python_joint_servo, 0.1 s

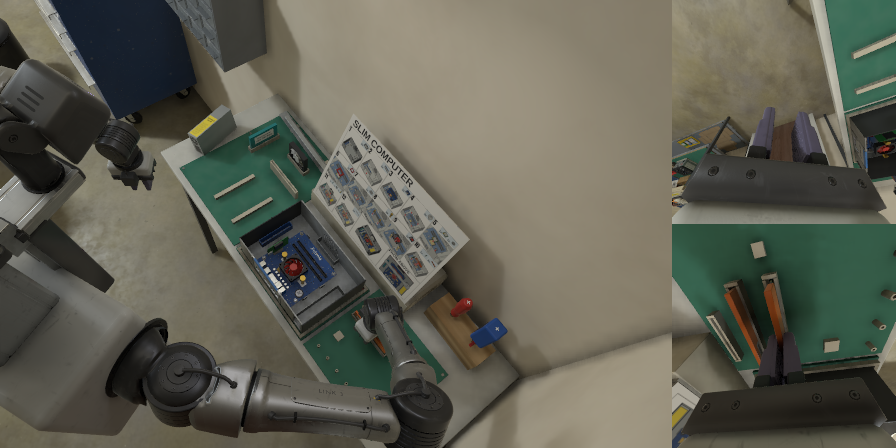R joints 77 72 -122 102 74 -49 -28, 381 -462 53, -1 -1 -100, -91 42 0, 5. L joints 98 51 -123 127 77 -65 -73, 391 231 202, 0 -1 -100, 50 -87 1, 24. Torso joints 466. Base. Camera 46 -431 1254, 42 15 -90, 47 -88 8
right.servo_j([1.345, 1.251, -2.128, 1.773, 1.287, -0.849, -0.483])
right.gripper.move(0.005)
left.servo_j([1.712, 0.895, -2.155, 2.216, 1.345, -1.135, -1.279])
left.gripper.move(0.024)
torso.move(0.466)
base.move(0.000, 0.000, 0.000)

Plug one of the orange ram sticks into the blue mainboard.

right.servo_j([1.429, 1.323, -2.080, 1.878, 1.309, -0.981, -0.490])
right.gripper.move(0.000)
